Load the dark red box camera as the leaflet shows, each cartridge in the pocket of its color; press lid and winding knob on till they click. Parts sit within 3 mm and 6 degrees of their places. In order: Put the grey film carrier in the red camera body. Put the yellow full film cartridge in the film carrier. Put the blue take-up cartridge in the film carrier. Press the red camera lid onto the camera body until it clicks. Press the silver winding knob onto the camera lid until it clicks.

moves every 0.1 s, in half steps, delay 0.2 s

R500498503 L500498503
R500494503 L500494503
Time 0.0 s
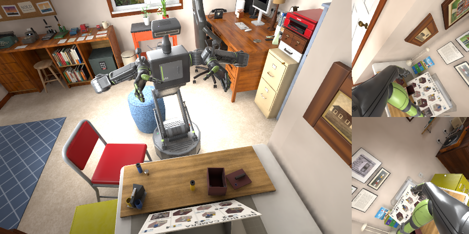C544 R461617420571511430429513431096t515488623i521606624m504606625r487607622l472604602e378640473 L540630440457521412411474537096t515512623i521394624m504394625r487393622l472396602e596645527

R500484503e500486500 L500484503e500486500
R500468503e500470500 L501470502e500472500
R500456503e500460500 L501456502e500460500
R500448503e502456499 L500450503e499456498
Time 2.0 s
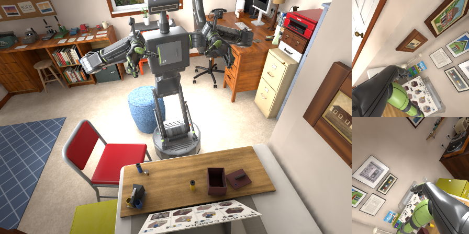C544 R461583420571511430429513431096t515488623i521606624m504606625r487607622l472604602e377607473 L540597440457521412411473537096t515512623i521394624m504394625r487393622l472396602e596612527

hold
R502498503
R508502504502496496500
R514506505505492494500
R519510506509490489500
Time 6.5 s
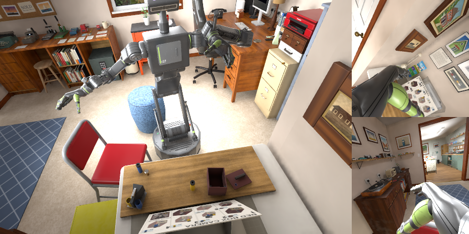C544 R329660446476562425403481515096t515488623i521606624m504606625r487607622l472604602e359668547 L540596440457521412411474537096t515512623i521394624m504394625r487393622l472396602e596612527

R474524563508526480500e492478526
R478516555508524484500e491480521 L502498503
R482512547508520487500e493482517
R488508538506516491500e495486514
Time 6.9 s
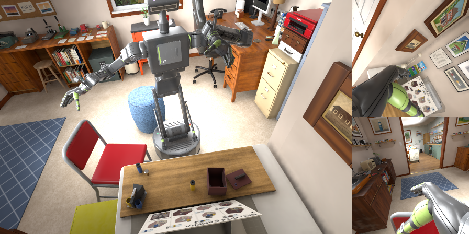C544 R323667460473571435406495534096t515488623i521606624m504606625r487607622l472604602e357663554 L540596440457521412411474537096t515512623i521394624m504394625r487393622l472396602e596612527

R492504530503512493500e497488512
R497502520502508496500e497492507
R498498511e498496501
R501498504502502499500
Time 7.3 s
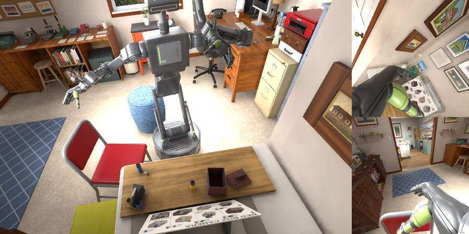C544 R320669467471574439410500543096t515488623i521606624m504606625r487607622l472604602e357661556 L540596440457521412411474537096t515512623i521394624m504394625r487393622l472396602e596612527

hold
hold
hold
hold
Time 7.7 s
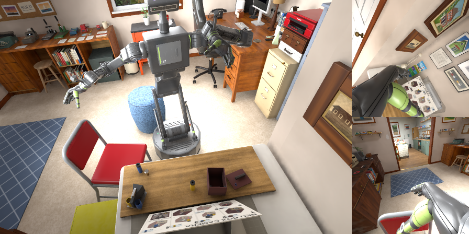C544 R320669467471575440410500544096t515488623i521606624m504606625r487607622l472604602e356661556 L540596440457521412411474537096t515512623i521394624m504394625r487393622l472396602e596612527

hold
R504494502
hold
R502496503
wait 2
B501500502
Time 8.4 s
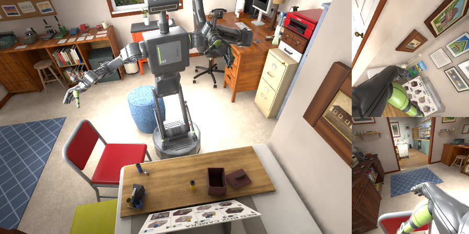C544 R320668467471575440410500544096t515488623i521606624m504606625r487607622l472604602e356661556 L540596440457521412411474537096t515512623i521394624m504394625r487393622l472396602e596612527

B507502509
B516504521
B526507534
B536510546
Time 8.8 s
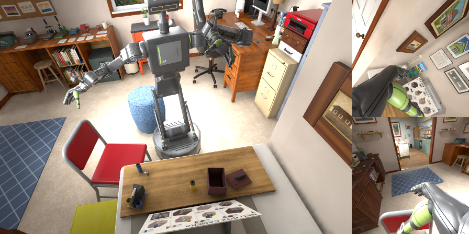C544 R324668461473574439409500541096t515488623i521606624m504606625r487607622l472604602e358661550 L544595441460520411410474535096t515512623i521394624m504394625r487393622l472396602e598612527

B544513557
B549515565
B553517570
B555518573
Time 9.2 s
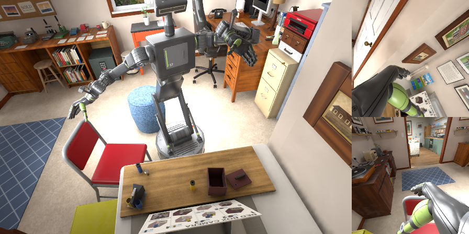C544 R355668421483575436403500525096t515488623i521606624m504606625r487607622l472604602e372661515 L575596437475521405405473519096t515512623i521394624m504394625r487393622l472396602e613612533

B556519574
B554518573
B552516569
B547514562
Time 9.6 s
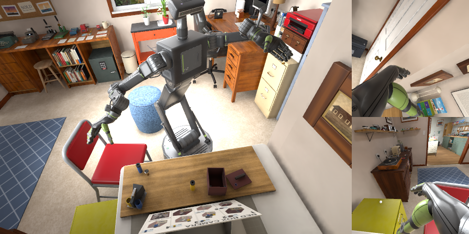C544 R405668378498575434400500503096t515488623i521606624m504606625r487607622l472604602e401661474 L616596443497521402404473497096t515512623i521394624m504394625r487393622l472396602e631612545

B540512553
B532510543
B523507531
B513504518
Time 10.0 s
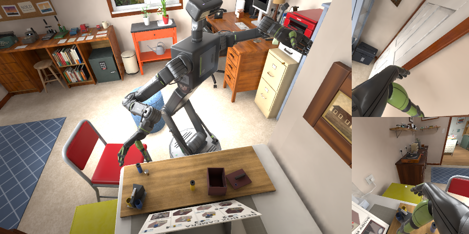C544 R447668353509575434401500486096t515488623i521606624m504606625r487607622l472604602e427661448 L645597452513521403405473481096t515512623i521394624m504394625r487393622l472396602e642612556

hold
hold
hold
hold
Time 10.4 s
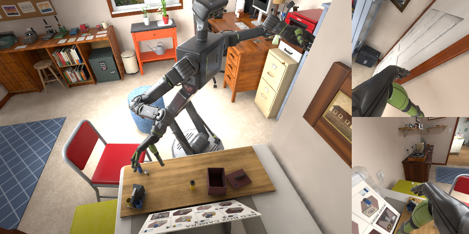C544 R455668350511575434401500483096t515488623i521606624m504606625r487607622l472604602e432661444 L649596456516521404406474479096t515512623i521394624m504394625r487393622l472396602e644612559

hold
hold
hold
hold
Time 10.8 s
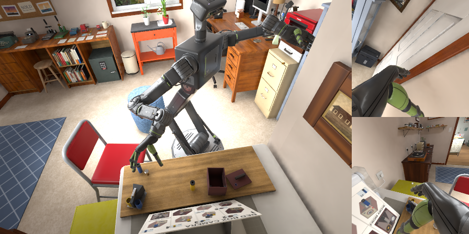C544 R455668350511575434401500483096t515488623i521606624m504606625r487607622l472604602e432661443 L649596455516521404406473478096t515512623i521394624m504394625r487393622l472396602e644612559

hold
hold
Ri498500500m500487500r500495501
Ri496500500m500461491r500472499l501485506
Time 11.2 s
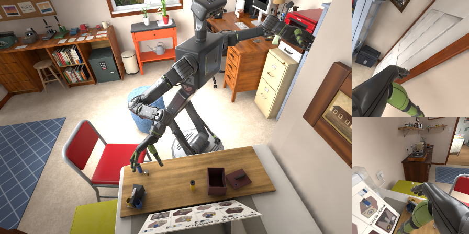C544 R455668350511575434401500483096t515488623i521606624m504606625r487607622l472604602e432661443 L649596456516521404406474478096t515512623i521394624m504394625r487393622l472396602e644612558

Ri495500500m501444468r501440477l505454502
Rm502455454r502443452l507437477
Ri498500500m502479461r505469448l506455454
Rr502494469l504484459
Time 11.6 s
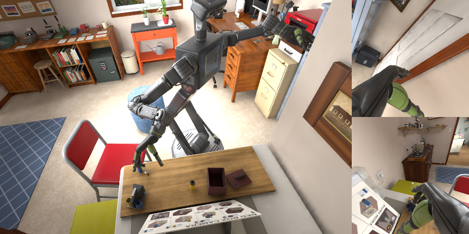C544 R455668350511575434401500483073t515488623i516604624m505549594r489547598l475555602e432661443 L649596456516521404406474478096t515512623i521394624m504394625r487393622l472396602e644612558

Rr500500490l501500481
Rr500500498l500501494
R496504501500502500500t500509501i500491501r500500499l500500497
R483518497506506501500t500512502i500489502
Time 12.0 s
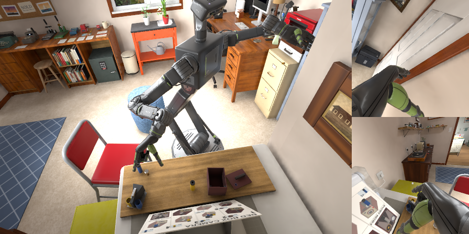C544 R455668350511575434401500483072t515488623i515606624m506544575r490540567l479539562e432661443 L649596456516521404406474478096t515512623i521394624m504394625r487393622l472396602e644612558

R468536494511514502500t500514501i500486501
R453554487518524501500t500512500i500487500
R443568482524532500500t500510500i500489500e510492463
R437576481529538499500t500511500i500489500e513488453
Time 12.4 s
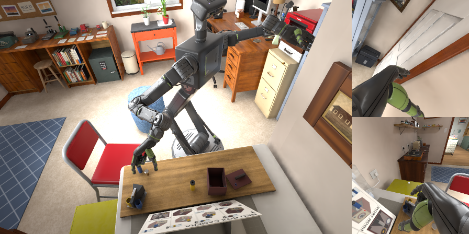C544 R448677348504580440400500494047t515504625i515589626m506544575r490540566l478539560e433661441 L649596456516521404406474478096t515512623i521394624m504394625r487393622l472396602e644612558

R438574483527538500500t500511500i500488500e518490450
R449562488522528499500t500509500i500489500
R465546493513516498500t500509500i500495500
R483526497t500501499i500497499
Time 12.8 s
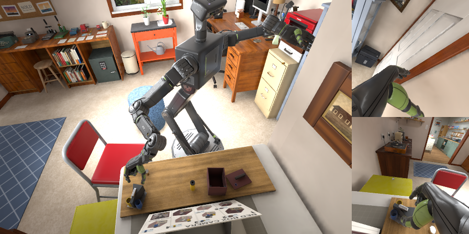C544 R435694345492590458402500519027t515516625i515574626m506544575r490540566l478539560e437659431 L649596455516521404406474478096t515512623i521394624m504394625r487393622l472396602e644612558

R494512502500502500500t501511498i501486497m500500498r500500498l501500498
R498506504t500501500i500498500m500500499r499500500l501500500
Rt501510498i501492498m500500498r500500499l500500499
Rt499498501i499507502m500500501r500500501l500500501
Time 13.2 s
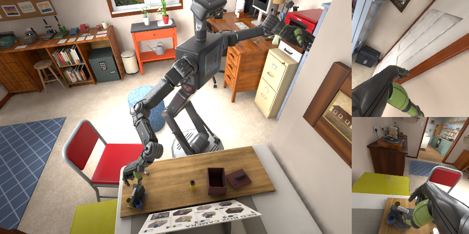C544 R432698344491591460403500523014t516525624i516565624m507544573r490540565l479539559e438660430 L649596456516521404406473478096t515512623i521394624m504394625r487393622l472396602e644612559

Ri499505501
Ri499506501
hold
hold
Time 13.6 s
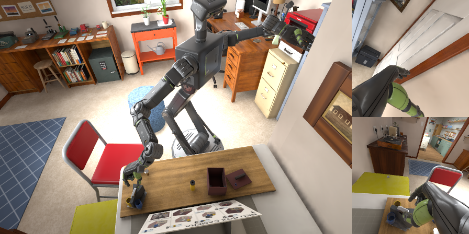C544 R432698344491591460403500522019t515523625i515571625m507544574r490540566l479539560e438660430 L649596456516521404406474478096t515512623i521394624m504394625r487393622l472396602e644612559

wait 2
Re511518502
Re528542504
R501496502e540554503
Re546556501
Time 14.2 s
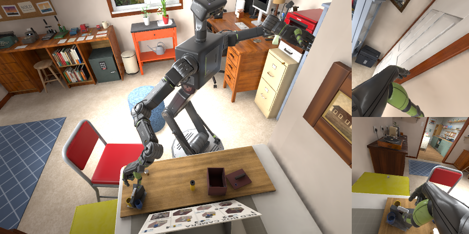C544 R432698344491591460403501522020t515523625i515571625m507544574r490540566l479539560e441665431 L649596456516521404406474478096t515512623i521394624m504394625r487393622l472396602e644612559

Re552554500
Re555548497
Re558544495
Re561540493
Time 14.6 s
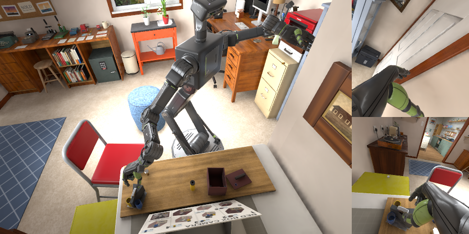C544 R432698344492591460403501522020t515523625i515571625m507544574r490540566l479539560e452676431 L649596456516521404406474478096t515512623i521394624m504394625r487393622l472396602e644612559

R500496500e562536490
Re565532487
R500496503e555522490
Re529510496
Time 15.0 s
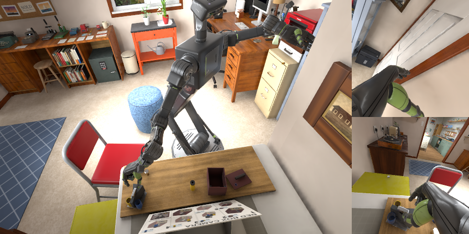C544 R432698344492591460402501522020t515523625i515571625m507544574r490540566l479539560e465684429 L649596455516521404406473478096t515512623i521394624m504394625r487393622l472396602e644612559

R500498503
hold
hold
R500500503t500503500
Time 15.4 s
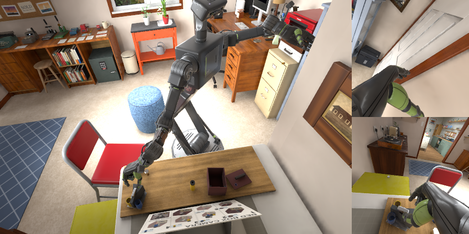C544 R432699344491591460403500522020t515523625i515571625m507544574r490540566l479539560e469686428 L649596455516521404406474478096t515512623i521394624m504394625r487393622l472396602e644612559

R500516500t500505500i500496500
R499532498
R498538497t500501500i500498500
R498534497t500507498i500495499m500500499r500500499l500500499
R498524497t500501500i499500500m499500500r499500500l501500500
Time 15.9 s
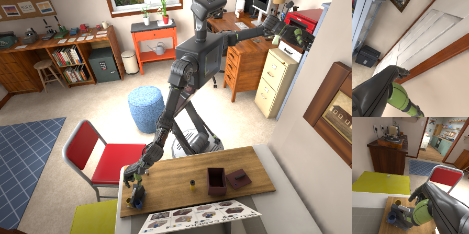C544 R432704343491591460403500522014t515527625i515568625m507544574r490540566l479539560e470687429 L649596455516521404406474478096t515512623i521394624m504394625r487393622l472396602e644612558

R499514498t500505499i500496499m500500499r500500499
R500508500t500497501i500500501m500500501r500500501
hold
R500500503
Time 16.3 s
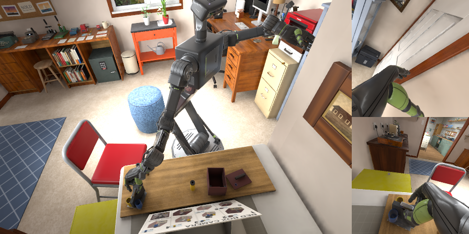C544 R432709342491591460403500522008t515531624i515565625m506544573r490540566l479539559e471687429 L649596455516521404406474478096t515512623i521394624m504394625r487393622l472396602e644612559

hold
hold
R500496503
hold
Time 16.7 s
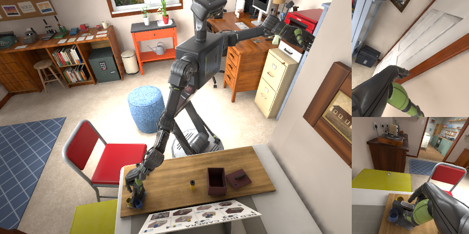C544 R432710342491591460403500522012t515528625i515566626m506544574r490540567l479539560e471687430 L649596455516521404406474478096t515512623i521394624m504394625r487393622l472396602e644612558

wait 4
R500496503t500506500i500493500
hold
Rt500506500i501492500
Rt500506500i501493500
R500496503t500505499i500498499
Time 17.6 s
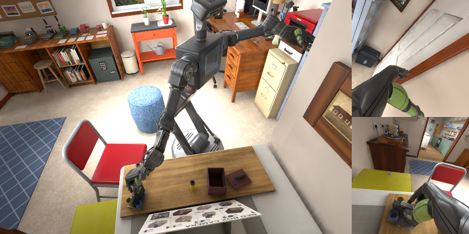C544 R432710342491591460403500522003t515533625i516560626m506544575r490540567l479539560e471687429 L649596455516521404406474478096t515512623i521394624m504394625r487393622l472396602e644612558

Rt500503499i501494498r500500499
Rt501509497i502488496m500500498r500500498l500500498
Rt501515494i503481493m500500497r500500497l500500497
R500486503t502518493i504480492m500500497r500500497
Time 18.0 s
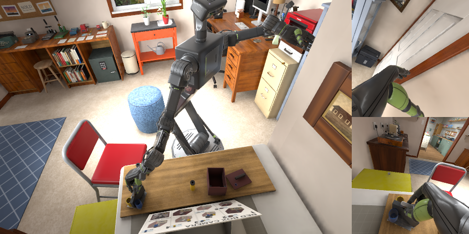C544 R432710342491591460403500522001t515535625i516558626m506544574r490540566l479539559e471687429 L649596455516521404406474478096t515512623i521394624m504394625r487393622l472396602e644612558

R500470503499498498500t502519493m500500497r500500497l501500497
R505450504499486498500i502482493m500500497r500500497e482494503
R514434505500470500500t504517494i496482492m500500497r500500497l501501498e472496513
R529436509501458502500t507516495i496482492m500500497r500500497l500500498e472498520
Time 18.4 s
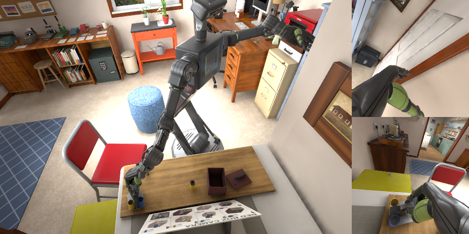C544 R432704342494591460402501518000t512537623i523555626m506544570r490540562l479539555e469686429 L649596455516521404406474478096t515512623i521394624m504394625r487393622l472396602e644612559

R547448510501448502500t509516494m500500497l500500498e478504528
R559464509501444502500t508518494i503482493m500500497r500501497l500500498e481506531
R561476510500444500500e482506533
R560484508500444500500t504518493m500500497l500501499e482504533
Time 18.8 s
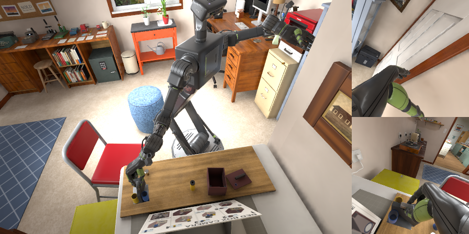C544 R442693344507592460402500481000t516535624i516556626m506544566r490540559l479539553e464687435 L649596456516521404406474478096t515512623i521394624m504394625r487393622l472396602e644612559

R557488508500444500500
R555488507498444501500i503483493m500501498r499501499l500501499
R550488508498444501500
R550488508500442500500
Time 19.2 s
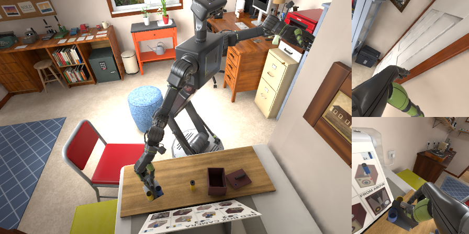C544 R456690345522592466418498442001t516535624i516556626m507544563r490541557l479540552e460687441 L649596455516521404406474478096t515512623i521394624m504394625r487393622l472396602e644612558

R549488506500444500500t502519494r500501499l500501499
R549488506498444501500
R549488506498444501500
R549488506500444500500
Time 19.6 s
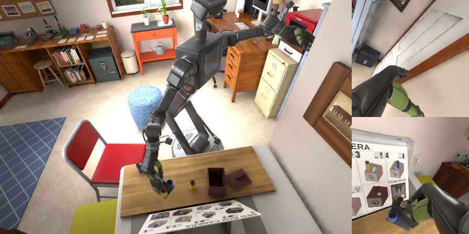C544 R467689346533592478450497413001t516535625i516556626m507545563r490542556l478542551e456685443 L649596455516521404406474478096t515512623i521394624m504394625r487393622l472396602e644612558

R548488505500444500500
R550488504498444501500
R551490505498444501500
R551490505500444500500
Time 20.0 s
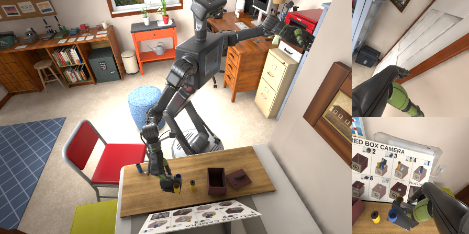C544 R479686347538592493491496400001t516535625i516556626m507545563r490542556l478542550e451681440 L649596455516521404406474478096t515512623i521394624m504394625r487393622l472396602e644612558

R551488505500444500500
R552488507497444500500
R552488507497444500500
R554486506500444500500
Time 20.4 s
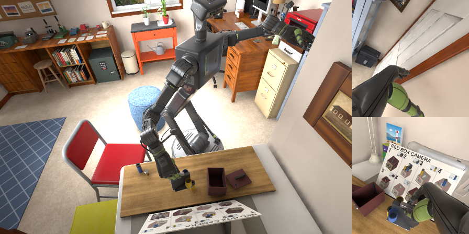C544 R490685348537593508534495406001t516535625i516556626m507545563r490542556l478542550e450676433 L649596455516521404406474478096t515512623i521394624m504394625r487393622l472396602e644612558

R556486506500444500500
R557488508497444500500
R559488506497444500500
R563486509499444498500
